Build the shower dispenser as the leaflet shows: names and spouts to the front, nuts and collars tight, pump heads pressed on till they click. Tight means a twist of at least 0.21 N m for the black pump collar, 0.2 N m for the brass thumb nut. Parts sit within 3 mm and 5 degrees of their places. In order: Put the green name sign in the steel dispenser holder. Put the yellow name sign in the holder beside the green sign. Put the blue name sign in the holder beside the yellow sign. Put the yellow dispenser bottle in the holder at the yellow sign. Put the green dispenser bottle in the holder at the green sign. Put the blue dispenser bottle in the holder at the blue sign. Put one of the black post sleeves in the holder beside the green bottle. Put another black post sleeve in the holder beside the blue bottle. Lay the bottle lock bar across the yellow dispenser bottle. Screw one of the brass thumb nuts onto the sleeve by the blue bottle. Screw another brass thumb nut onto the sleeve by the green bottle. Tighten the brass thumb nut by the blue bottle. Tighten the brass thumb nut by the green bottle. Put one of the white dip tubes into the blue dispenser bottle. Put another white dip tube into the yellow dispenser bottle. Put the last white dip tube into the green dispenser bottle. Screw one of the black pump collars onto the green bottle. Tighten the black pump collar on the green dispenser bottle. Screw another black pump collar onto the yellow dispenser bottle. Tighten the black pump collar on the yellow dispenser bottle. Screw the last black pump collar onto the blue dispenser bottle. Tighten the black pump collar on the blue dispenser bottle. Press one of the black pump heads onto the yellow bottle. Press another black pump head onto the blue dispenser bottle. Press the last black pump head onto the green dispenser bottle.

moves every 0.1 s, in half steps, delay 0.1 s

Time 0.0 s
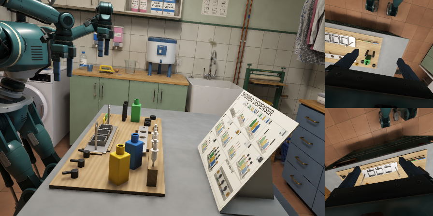C515 R410550503500600500503500600110e358479451 L434531571500600499503501600110e413491642

hold
B500499500
B501496500
B502492501
B504487501
B505483501
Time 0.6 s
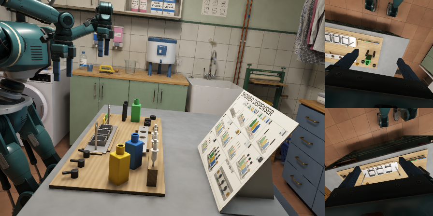C515 R410550501500600500503500600110e359479449 L435531570500600499503501600110e413491640

B506480502
B506477503
B507473503
B508471502
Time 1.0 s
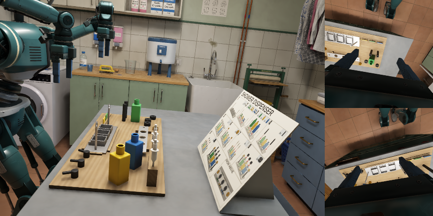C515 R413550493499600500502500600110e362479441 L437531562500600499502501600110e415491632

B509468502
B510466503
B510464504
B510463503
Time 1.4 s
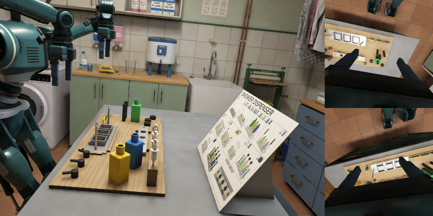C515 R417550480499600500501500600110e366479427 L440531549500600499502501600110e418491619

B511462503
B511462503
B511463504
B510463503
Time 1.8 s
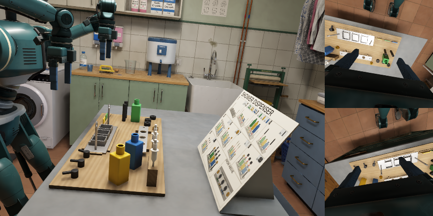C515 R422550464499600500500500600110e372479411 L445531533500600499501501600110e421491603

B510464503
B510465503
B510466503
B509469503
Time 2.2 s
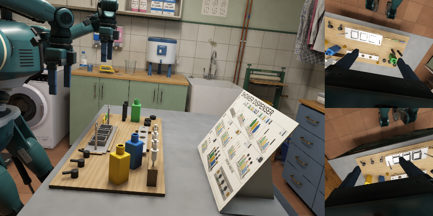C515 R427550449500600500499500600110e377479395 L449531518500600499500501600110e425491588

B507472503
B506475502
B506478502
B506482502
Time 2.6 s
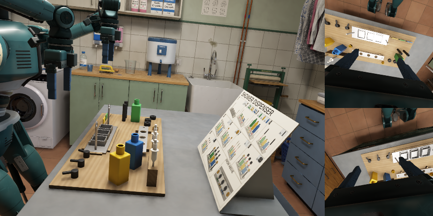C515 R431550437499600500498500600110e382479383 L452531507500600499499501600110e428491576

B504486501
B503490501
B502494500
hold
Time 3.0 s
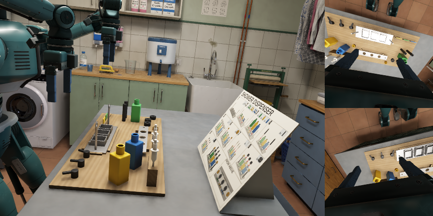C515 R433550431499600500498500600110e384479376 L455531501500600500498500600110e429491570

hold
hold
hold
hold
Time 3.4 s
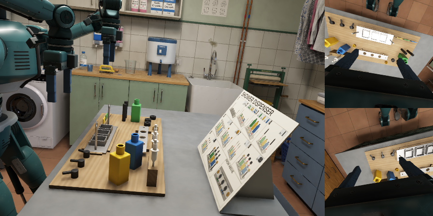C515 R433550430499600500498500600110e384479376 L455531500500600499498501600110e430491570

hold
R501500498
R504498493501504498500
R506494485502508497500
R508492479502512497500e483506490
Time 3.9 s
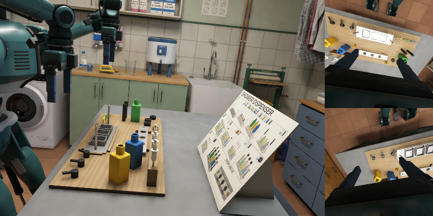C515 R434550430500600500499500600110e384480376 L455531500500600499498501600110e430491570

R512492472504514498500e478506490
R515490467505518496500e474512485
R513488461506520494500e468518479
R513490454507524492500e465522477
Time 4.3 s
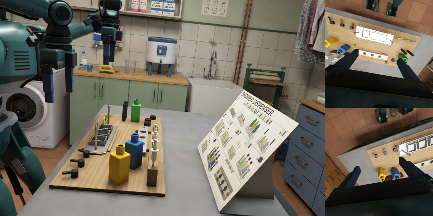C515 R436548424503600503510496599110e379482373 L455531500500600499498501600110e430492570

R513492450509526493500e463526476
R513494450512526495500e465532477
R512496447512528495500e465538477
R511502446514528496500e466544475
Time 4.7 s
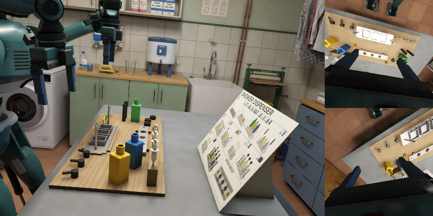C515 R439546414509599510528488595110e371488367 L455531500500600499498501600110e430491570

R510506448516528496500e470550476
R510514450517528498500
R511520458519526499500e484562479
R514526464520524502500e491566481
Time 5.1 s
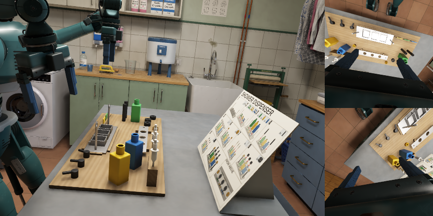C515 R441547402514597520547476585110e365499362 L455531500500600499498501600110e430491570

R516532472520520502500e502566485
R517536482519518504500e510568487
R522540494519514507500e518568490
R526542506517510507500e532560493
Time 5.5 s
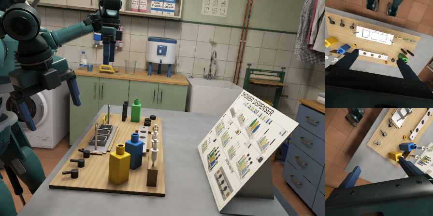C515 R445553396517593532560464572110e364514358 L455531500500600499498501600110e430491570

R530540515514506508500
R534538525513504510500e549554503 Le500500500
R537536531510500511500e557544506
R541528538505498507500e563530511
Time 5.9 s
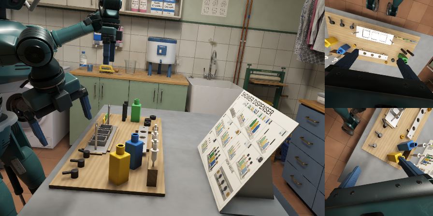C515 R451562399512590543566461564110e373527358 L455531500501600499498501600110e430491570

R540526542499496509500e565522515
R539520544497494510500e568512519
R539512544493492508500e570502523
R537508540490494506500e563494523
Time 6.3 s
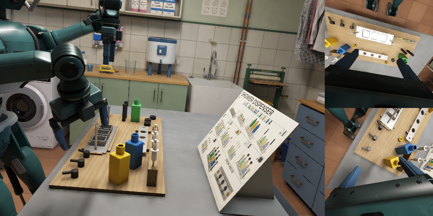C515 R460568408504590544567465565110e387532361 L455531500500600499498501600110e430491570

R535502535485494505500e564482526
R534498529484494504500e557476526
R534492525482494503500e554468527
R531490518480496502500e549466527
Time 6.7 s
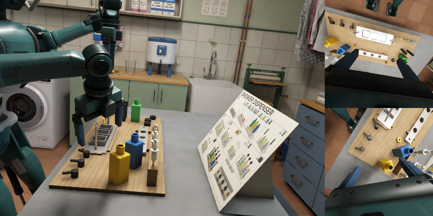C515 R468568416498594535565475572110e401529367 L455531500500600499498501600110e430491570

R530484513479498500500e540464526 Le500498500
R528482507479498497500e534464525
R524480502480500498500e528464523
R522480499480500498500e524462523
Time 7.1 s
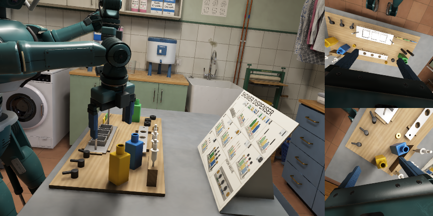C515 R475565419497598520563487576110e410521373 L455531500500600500498500600110e430491570

R519480495480500498500e517462522
R516480496483502497500e513470517
R514482496488502497500e511478513
R512486495490502497500e507478511
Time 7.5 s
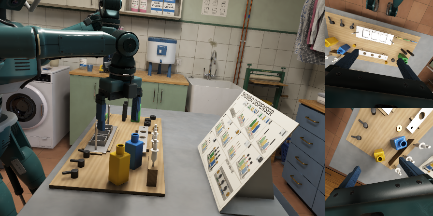C515 R479561418499600506564496577110e415513378 L455531500500600499498501600110e430491570

R507490495492500498500
R504492498496500500500
hold
hold
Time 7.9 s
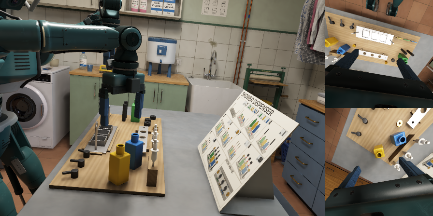C515 R481558417500600500564500577110e416510379 L455531500500600499498501600110e430491570

L499508506500494500460
L497520517500486500460
L493536531500474500460
L492550542500464500460
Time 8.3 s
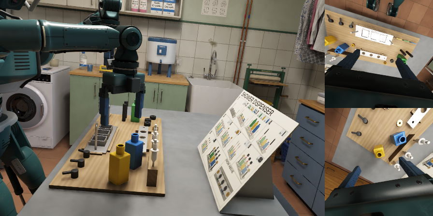C515 R481558417500600500564500577110e416510379 L454533502501600499494501600099e429492572

L492560549500458500460
L490562552500456500460
L489564554500454500460
L489564551499456502460
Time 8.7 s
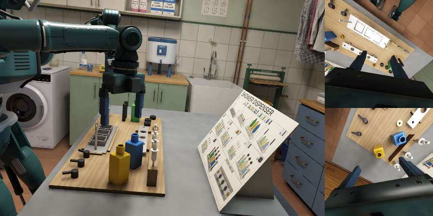C515 R481558417500600500564500577110e416510379 L453545512501600500464501593063e427497583

L490562552500456500500
L490562552500456500500e475520546
L490562552500454500500
L490562552500454500500
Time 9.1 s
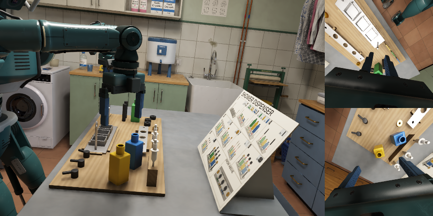C515 R481558417500600500564500577110e416510379 L450559523501600499435501576027e422503594

L489564554500454500500
L490564552500456500500
L489562551500456500500
L488564553500454500500
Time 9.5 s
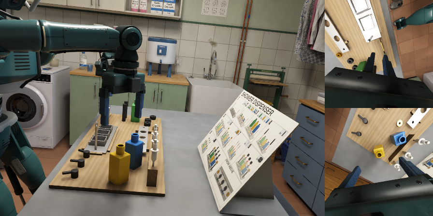C515 R481558417500600500564500577110e416510379 L448573535501600499413501549023e417509603

L490562552500454500500
L490562552500456500500e470526527
L490558545500462500500e472520523
L492552537500468500500
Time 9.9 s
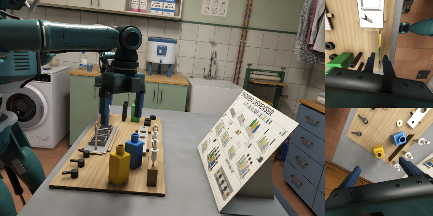C515 R481558417500600500564500577110e416510379 L446586546501600499401501517023e410516611

L496538523500480500500
L498522511500490500500
L500510504
hold
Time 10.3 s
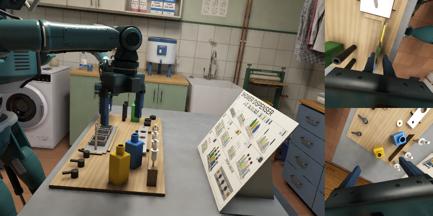C515 R481558417500600500564500577110e416510379 L445595552501600499400501500023e406519614

hold
hold
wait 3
L501504498502500501500
L503512499
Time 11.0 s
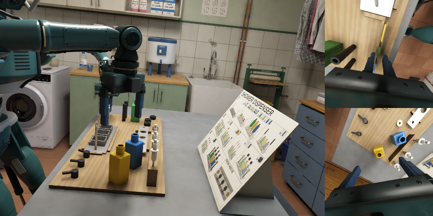C515 R481558417500600500564500577110e416510379 L445595552501600499400501500023e406520614

L502520501
L502522501
L501518498
L501512498
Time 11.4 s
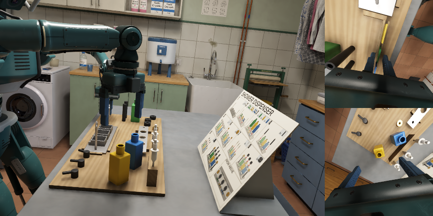C515 R481558417500600500564500577110e416510379 L445599552500600500400500500023e407521613

hold
hold
hold
L500500500502500501477
hold
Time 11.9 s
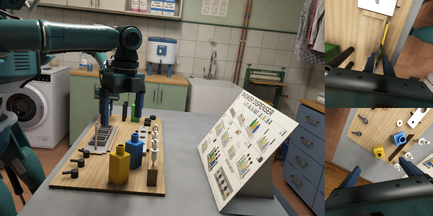C515 R481558417500600500564500577110e416510379 L445601552500600500400500500023e408522613

L500500500500500500500
hold
hold
hold
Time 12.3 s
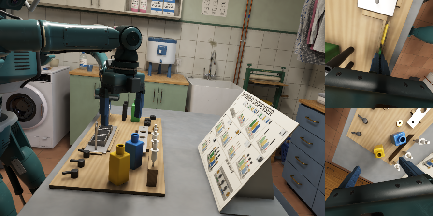C515 R481558417500600500564500577110e416510379 L445601552500600500400500500003e408522612

L500494500
L500484500
L499460497
L501432491
L502406485e498456496
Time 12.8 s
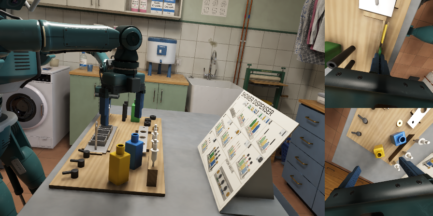C515 R481558417500600500564500577110e416510379 L445596551500600500400500500003e407520613

L500390477
L499400458
L501424436
L502458413
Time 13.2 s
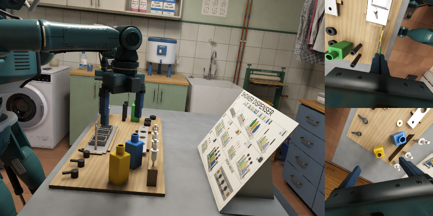C515 R481558417500600500564500577110e416510379 L445575546501600500400501500003e408511611

L503488393500498500500
L502522390e572490417
L500554401e565506417
L502576418
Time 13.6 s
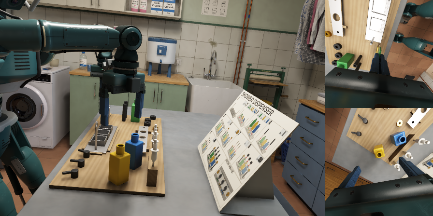C515 R481558417500600500564500577110e416510379 L446571525500600501400500499003e423506595

L502584437
L500574456
L501552475
L502526489
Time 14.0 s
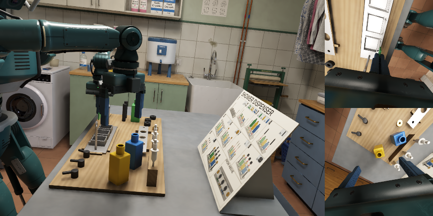C515 R481558417500600500564500577110e416510379 L445587510500600501400500499003e433513581

L499510497
hold
hold
hold
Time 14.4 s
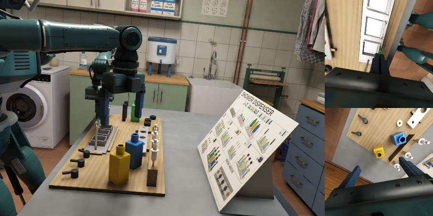C515 R481558417500600500564500577110e416510379 L445591508500600500400500499003e434515580

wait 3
L501508498514500499500
L502516497526500499500
R501500498 L505514496519500499500
L505512499
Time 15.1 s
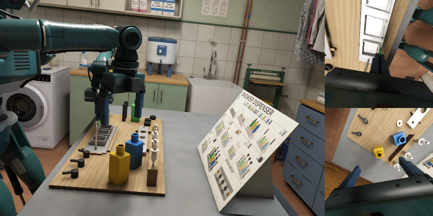C515 R481558417500600500564500577110e416510379 L446593508500600510400500499003e436514574

L503510502
L503510499
L500506496
L501504494498500499500
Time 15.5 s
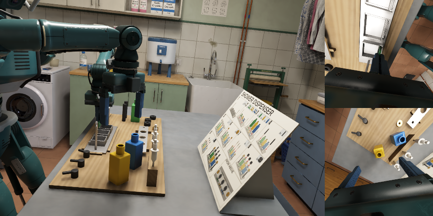C515 R481558417500600500564500577110e416510380 L446595508500599512400500499003e436515571

L501506498487500499500
L501510503477500500500
L501516503479500500500
L499518502
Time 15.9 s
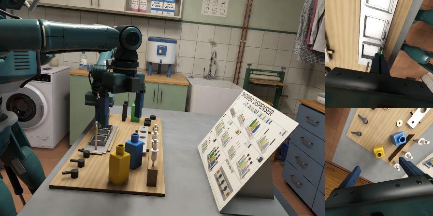C515 R481558417500600500564500577110e416510380 L446596508500600504400500499003e435517576

L499512502497500501500
hold
hold
L499502502500500500519
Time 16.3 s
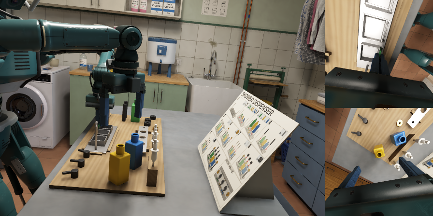C515 R481558417500600500564500577110e416510379 L446599508500600499400500499003e434519579

hold
hold
hold
hold
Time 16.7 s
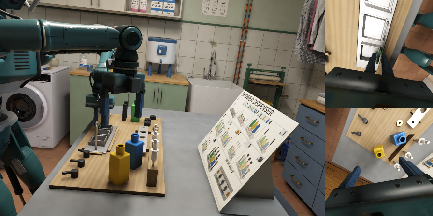C515 R481558417500600500564500577110e416510379 L446599508500600500400500499021e434519579

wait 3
L500498500
L501486503
L501470505
L500440516e486460520
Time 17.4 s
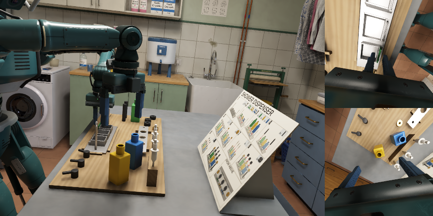C515 R481558417500600500564500577110e416510379 L446597509500600499400500499022e434519579

L498412527
L498398538
L497406552
L500436572
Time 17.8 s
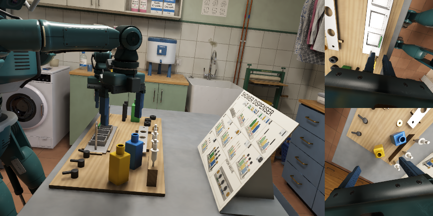C515 R481558417500600500564500577110e416510379 L446578515501600499400501499022e429509586

L498472587
L497522580
L499564562e470530543
L500592539e489540523
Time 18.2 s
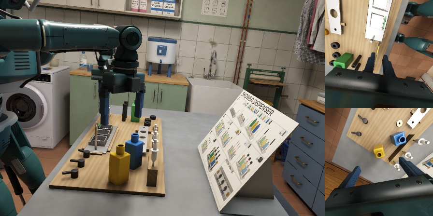C515 R481558418500600500564500577110e416510379 L446576532500600499400500499022e419509601

L501598522500500500500e500544512
L501574510e504530500
L500546504
L499520502
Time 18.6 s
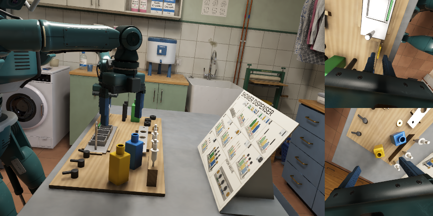C515 R481559417500600500564500577110e416510379 L446594537500600499400500499022e418517604

hold
hold
L500500500
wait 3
L500506500
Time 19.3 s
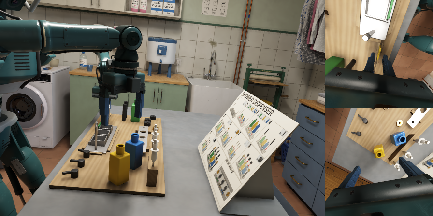C515 R481558417500600500564500577110e416510380 L446595537500600499400500499022e418518604

L500512500
L500518500
L500522500
L500518500
